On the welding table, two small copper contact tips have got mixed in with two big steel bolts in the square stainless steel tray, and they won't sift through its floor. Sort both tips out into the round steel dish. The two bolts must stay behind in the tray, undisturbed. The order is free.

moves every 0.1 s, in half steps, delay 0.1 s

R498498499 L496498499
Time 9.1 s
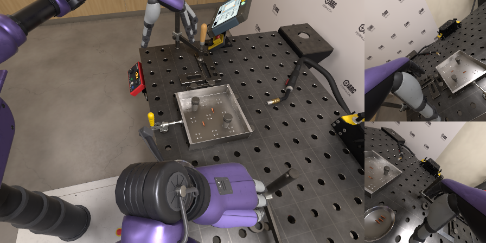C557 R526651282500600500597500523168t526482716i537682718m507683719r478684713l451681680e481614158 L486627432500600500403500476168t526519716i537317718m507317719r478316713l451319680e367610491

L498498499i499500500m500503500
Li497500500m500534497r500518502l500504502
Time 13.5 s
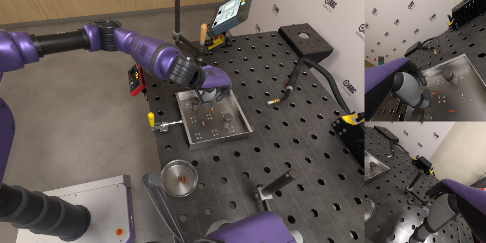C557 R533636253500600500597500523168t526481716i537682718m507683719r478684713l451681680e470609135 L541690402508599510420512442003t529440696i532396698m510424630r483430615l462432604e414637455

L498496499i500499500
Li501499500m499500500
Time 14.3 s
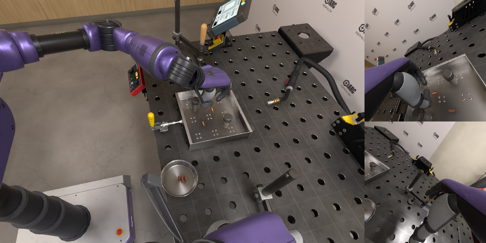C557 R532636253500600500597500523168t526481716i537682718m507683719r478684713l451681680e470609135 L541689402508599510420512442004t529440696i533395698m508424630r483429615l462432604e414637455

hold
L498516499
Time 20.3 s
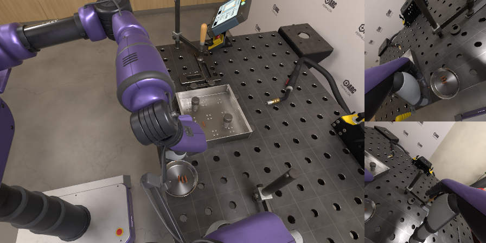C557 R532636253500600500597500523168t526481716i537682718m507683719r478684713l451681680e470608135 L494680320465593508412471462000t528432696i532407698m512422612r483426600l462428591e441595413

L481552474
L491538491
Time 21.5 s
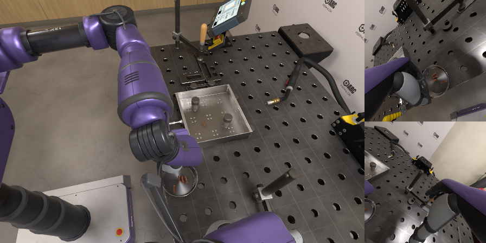C557 R532636253500600500597500523168t526481716i537682718m507683719r478684713l451681680e470608135 L492688317464593507413469462000t529430695i532408698m512422612r483426600l462428591e442601411

L499480502t501498499i500502499m500500502r500500501l501501501
L501458508t501501500i500498500m500503506r500501503l501502506
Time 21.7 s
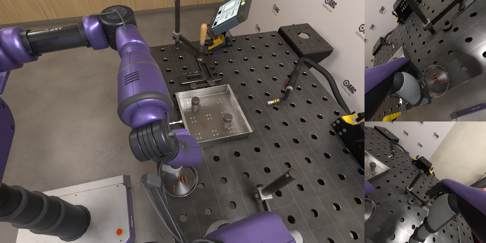C557 R532636253500600500597500523168t526481716i537682718m507683719r478684713l451681680e470608135 L492687317464593507413469462000t529430695i532408698m512422612r483426601l462428591e442601411

L511442525t501509500i499489500m500501512r501503511l500502505e493476517
L523440543498504499500t500511501i498488500m500501508r501502507l500503510e487472532
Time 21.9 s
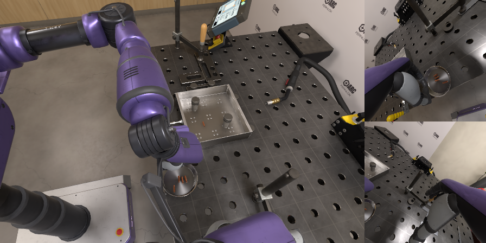C557 R532636253500600500597500523168t526481716i537682718m507683719r478684713l451681680e470608135 L493681319465593507413470462000t529432695i532405698m512425619r483428605l462430595e441597413

L535452564497510493500t500508500m500500505
L542468579496516488500m499500504r500500504l501501507
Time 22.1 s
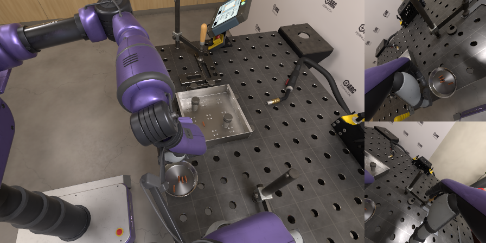C557 R532636253500600500597500523168t526481716i537682718m507683719r478684713l451681680e470609135 L497675326467594508410472466003t529440696i531396698m512424623r484429609l462432601e438593419

L540484585493520483500r499500504
L539488584492522480500m499500504
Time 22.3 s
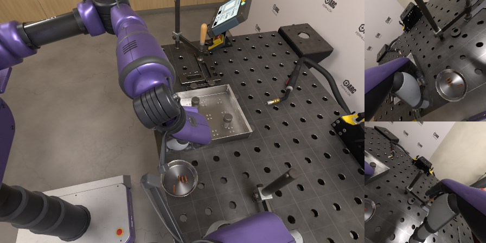C557 R532636253500600500597500523168t526481716i537682718m507683719r478684713l451681680e470609135 L503674335473596508406476474004t529440695i530395698m511425625r483429612l462432604e434593429

L539492584492524477500m500500504r499501503e446522599
L539492584492524477500m500499504e442522596
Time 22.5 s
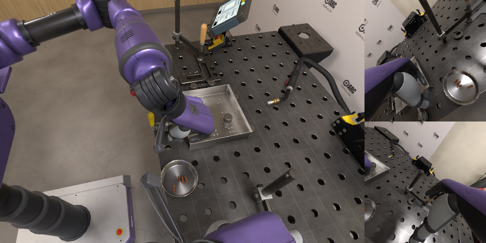C557 R532636253500600500597500523168t526481716i537682718m507683719r478684713l451681680e470609135 L508673344482598508403483484004t529441695i530394698m511425627r483429614l462432604e428594440

L539492584492524477500
L540490585490524476500l501500500
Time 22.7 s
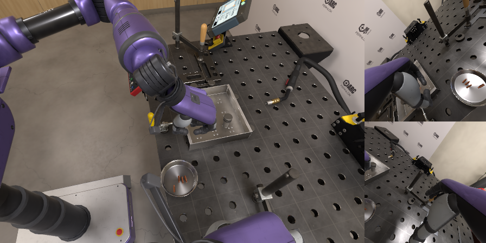C557 R532636253500600500597500523168t526481716i537682718m507683719r478684713l451681680e470608135 L513672353491599508401491494005t529440695i530394698m511424629r483430615l462432605e420596451

L537496585490524476500i501501500m499499501
L539498587490524476500
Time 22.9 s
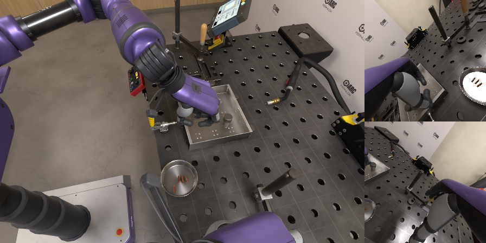C557 R532636253500600500597500523168t526481716i537682718m507683719r478684713l451681680e470608135 L518671362500600505400499504005t529440695i530394698m511424630r483430615l463432605e412599461

L539512584492522477500e427548571
L538530581491518479500e439550555
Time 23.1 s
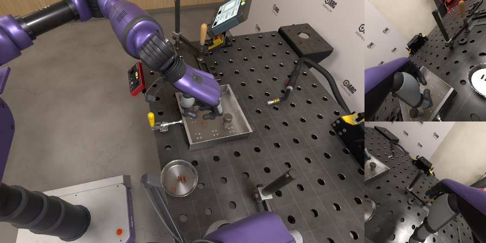C557 R532636253500600500597500523168t526481716i537682718m507683719r478684713l451681680e470608135 L523672371508600503401507514005t529440695i531395698m510424630r483430615l463432605e404603469

L529554562492512484500e457556536
L517572542495506489500t500497500i500503500
